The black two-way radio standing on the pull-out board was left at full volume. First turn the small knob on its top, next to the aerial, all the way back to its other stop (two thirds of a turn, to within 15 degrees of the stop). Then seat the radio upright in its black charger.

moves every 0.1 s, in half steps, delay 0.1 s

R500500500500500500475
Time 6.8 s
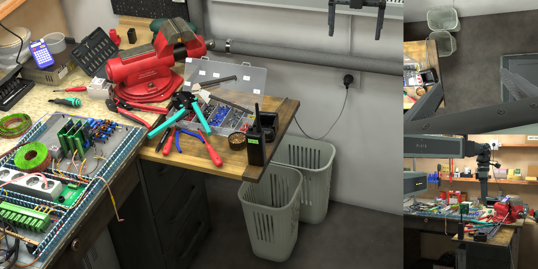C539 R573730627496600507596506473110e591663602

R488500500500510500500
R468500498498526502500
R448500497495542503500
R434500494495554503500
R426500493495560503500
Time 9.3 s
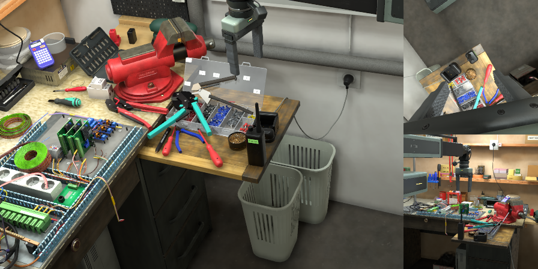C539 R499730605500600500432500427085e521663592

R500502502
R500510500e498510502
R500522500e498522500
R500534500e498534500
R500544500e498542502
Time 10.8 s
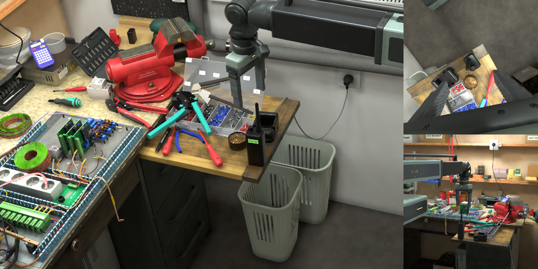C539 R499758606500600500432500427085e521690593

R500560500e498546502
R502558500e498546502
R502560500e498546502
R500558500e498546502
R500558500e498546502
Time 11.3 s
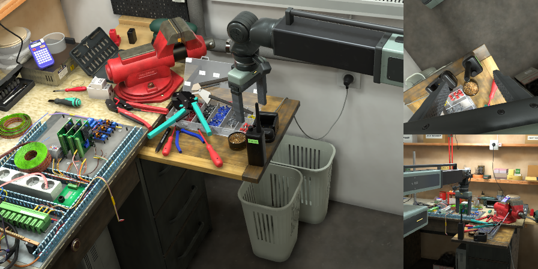C539 R499770606500600500432500427085e521702593

R500556500e498546502
R500550500e498546502
R500540500e498540502
R500524500e498524502
hold
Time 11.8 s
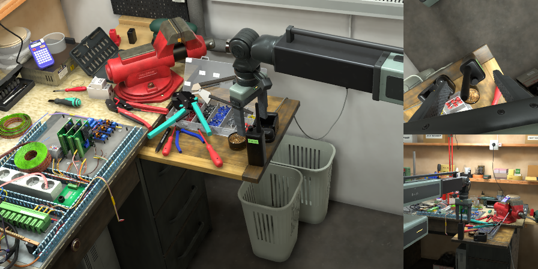C539 R499782606500600500432500427085e521714593

hold
R500498500500500500467
R496500499
R490500496500502500460
R489500496
R492500497
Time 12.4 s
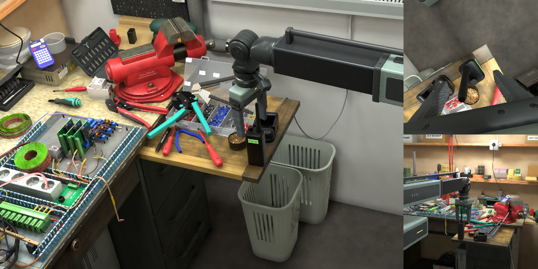C539 R498782605500600500432500427085e520715592

R496500499
R498500500500500500460
R500500500500500500460
R500500500500500500485
hold
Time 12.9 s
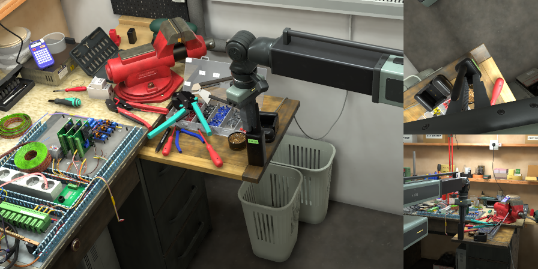C539 R497782605500600500432500427011e519715592

hold
hold
hold
R500502500
hold
R500504500
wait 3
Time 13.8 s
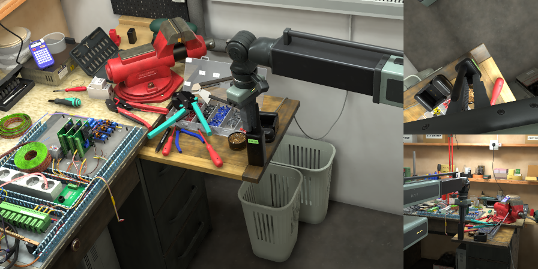C539 R497782605499600500431500427011e519716592

R500502500498454498500
R500502500498406498500
R500502502500384500500
R502502502500390500510
R502502502500428500500
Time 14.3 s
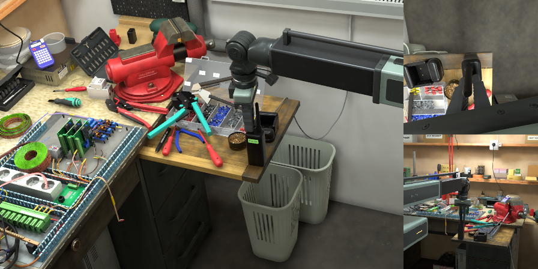C539 R497782605499600500487500401011e519716592

R502502502500470498500
hold
hold
hold
hold
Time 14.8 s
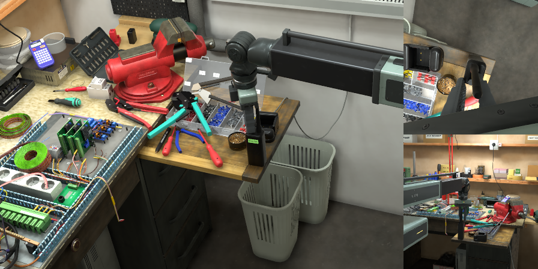C539 R497783605500600500509500400021e519716592

hold
R500498500
hold
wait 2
R500498500500544500500
R500498500500590500500
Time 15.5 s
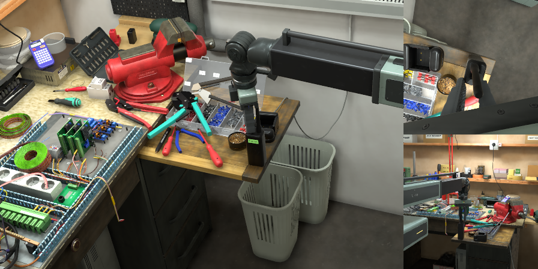C539 R497783605500600500507500400021e519716592

R500500500500610500500
R500500500500604500500
R500500500500568500500
hold
hold
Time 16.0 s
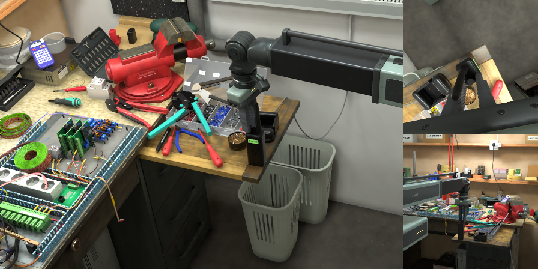C539 R497783605500600500435500424021e519715592

R500500500500500500479
hold
hold
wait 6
R500502500
hold
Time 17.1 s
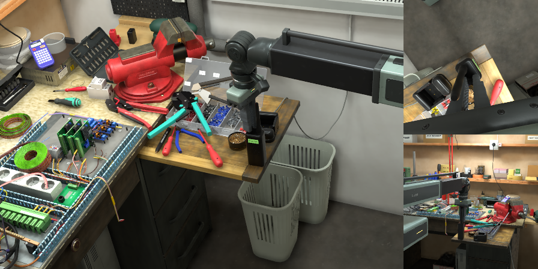C539 R497783605500600500434500424011e519716592

hold
hold
R500504500500452500500
R500504500500406500500
R500502502500384500500
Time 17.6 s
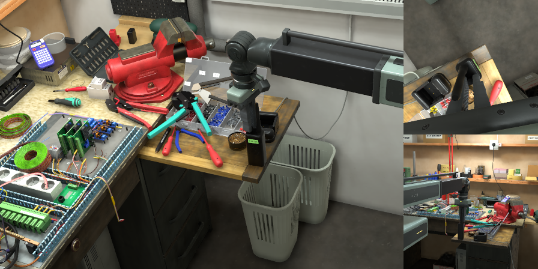C539 R497783605500600500444500417011e519716592

R502502502498388500510
R502502502500426500500
hold
hold
hold
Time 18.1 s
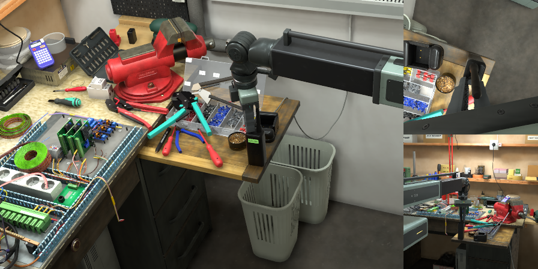C539 R497783605500600500514500401021e519716592

hold
hold
hold
hold
hold
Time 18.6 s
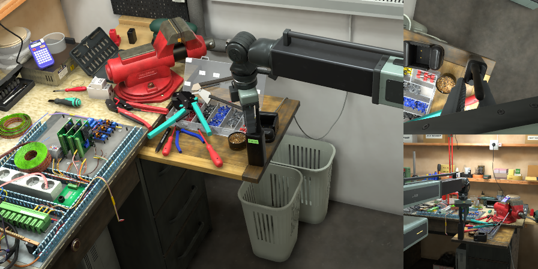C539 R497783605500600500513500401021e519716592

R500500500500544500500
R500500500500588500500
R500500500500610500500
R500500500500604500500
R500500500500568500500
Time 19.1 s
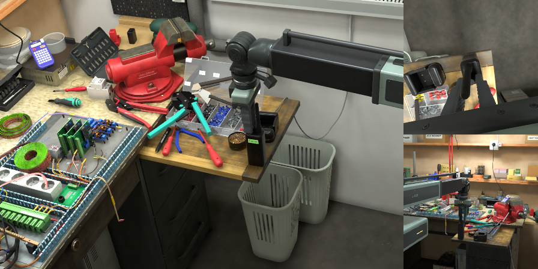C539 R497783605500600500456500410021e519716592

R500500500500528500500
hold
R500500500500500500479
hold
hold
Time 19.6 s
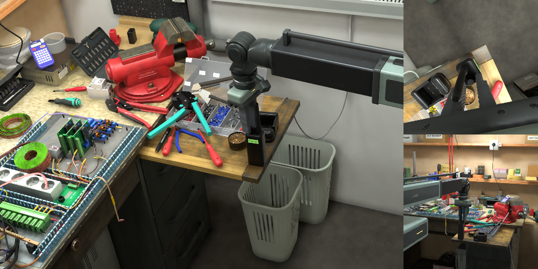C539 R497783605500600500438500422021e519716592

hold
hold
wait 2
R500502500
hold
hold
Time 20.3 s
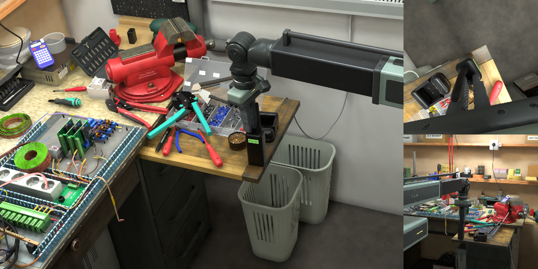C539 R497783605500600500438500422011e519716592

hold
R500502502498452500500
R500502502498404500500
R500502500500382500500
R500502500500388500510
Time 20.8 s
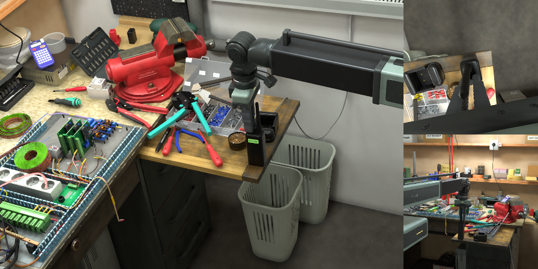C539 R497783605500600500476500403011e519716592

R502502502500426500500
R501502504500470500500
hold
hold
hold
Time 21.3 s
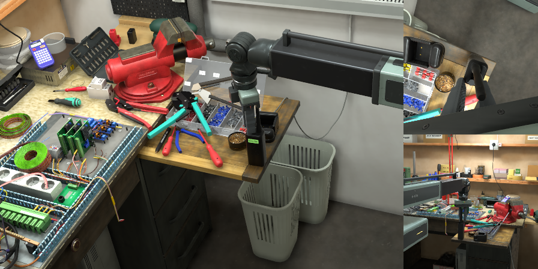C539 R497784605500600500519500402021e519716592

hold
hold
hold
R500500500500544500500
R500500500500588500500
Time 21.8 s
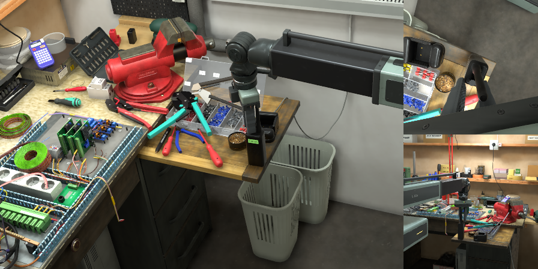C539 R497783605500600500517500401021e519716592

R500500500500610500500
R500500500500604500500
R500500500500568500500
R500500500500528500500
hold
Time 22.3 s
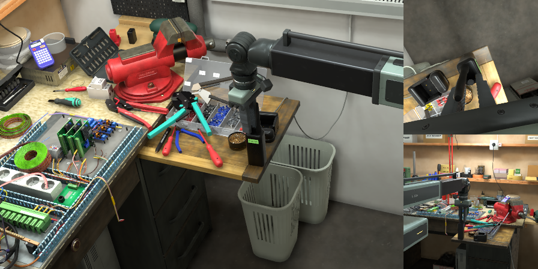C539 R497783605500600500443500418021e519716592

R500500500500500500479
hold
hold
hold
hold
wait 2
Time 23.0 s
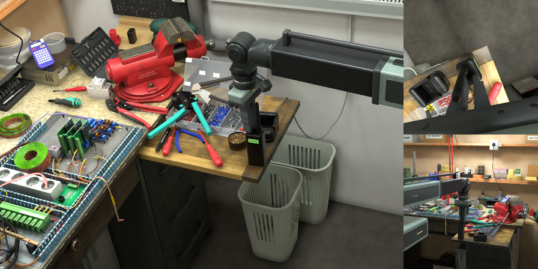C539 R497783605500600500442500418011e519716592

hold
hold
R500502500
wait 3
R502502500500452500500
R502502500500404500500
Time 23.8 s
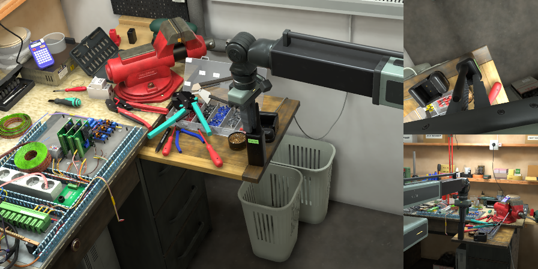C539 R497783605500600500442500418011e519717592

R502502500500382500500
R502502502500388498510
R502502502500428498500
hold
R502502502500494500500
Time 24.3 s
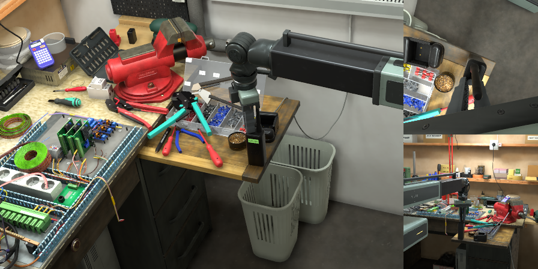C539 R497783605500600500521500402011e519717592

hold
hold
hold
hold
R500500500
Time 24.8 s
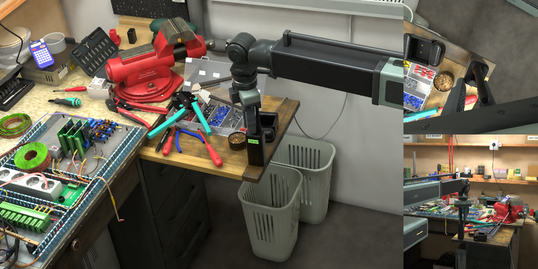C539 R497784605500600500524500403021e519717592

hold
hold
hold
hold
hold
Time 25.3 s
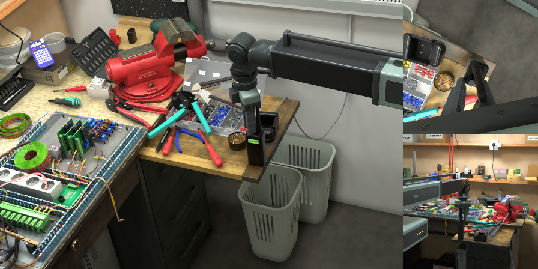C539 R497784605500600500524500403021e519717592

hold
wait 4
R500494500
R500490500
R500490500
hold
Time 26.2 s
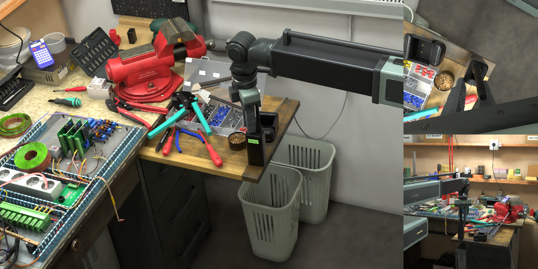C539 R497783605500600500524500403021e519716592

hold
hold
R500498500500544500500
R500498500500590500500
R500500500500610500500
R500500500500604500500
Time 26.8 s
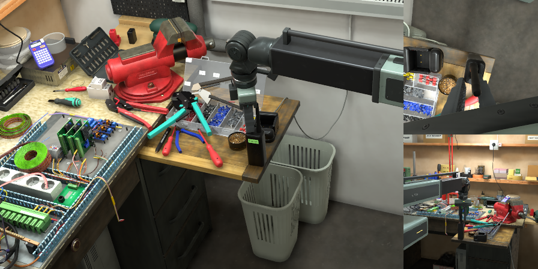C539 R497782605500600500494500400021e519715592

R500500500500568500500
hold
hold
R500500500500500500479
hold
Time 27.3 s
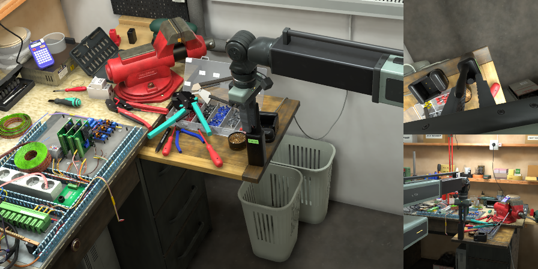C539 R497782605500600500447500415021e519715592

hold
hold
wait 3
R500502500
R500504500
hold
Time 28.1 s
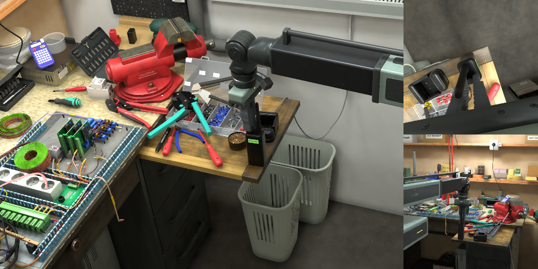C539 R497782605500600500447500415011e519715592

hold
hold
R502502502498454500500
R502502502498408500500
R502502502500386498500
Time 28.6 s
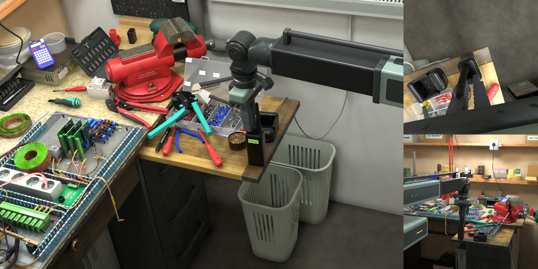C539 R497782605499600500456500410011e519716592

R502502502500392498540
R502502502500430498540
R502502502500470500540
R500502502500494500540
R500498500500500500540
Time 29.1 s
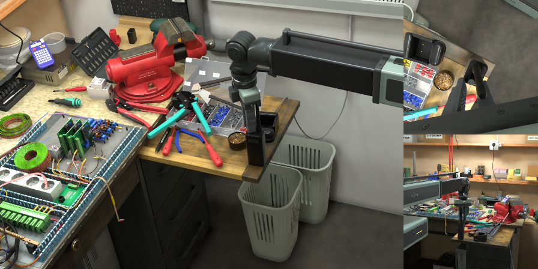C539 R497783605500600500526500404035e519716592

hold
hold
hold
hold
hold
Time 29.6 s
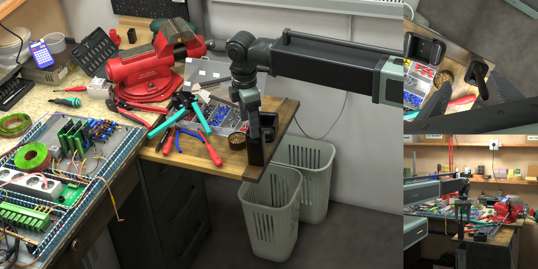C539 R497783605500600500526500404075e519716592

hold
hold
hold
hold
hold
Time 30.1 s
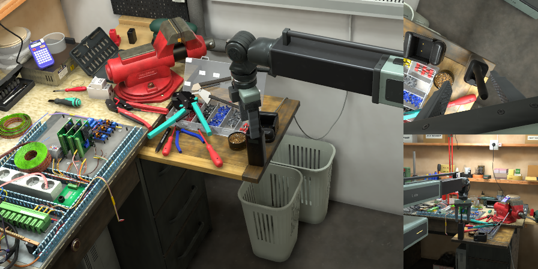C539 R497783605500600500526500404075e519716592

hold
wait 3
R500498498498514512500
R499496496496528524500
R501490496496540536500
R497482495498544544500
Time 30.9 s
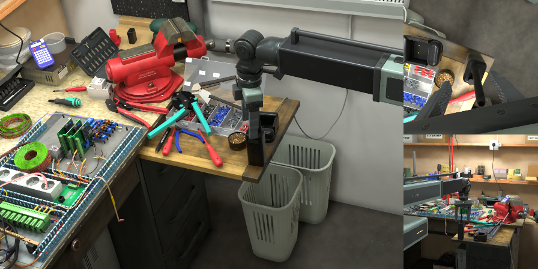C539 R497782604489599499514500401075e524716592

R498470498502546549500
R498458498505544552500
R498444498509540554500
R500432500513536555500
R502434500512526547500
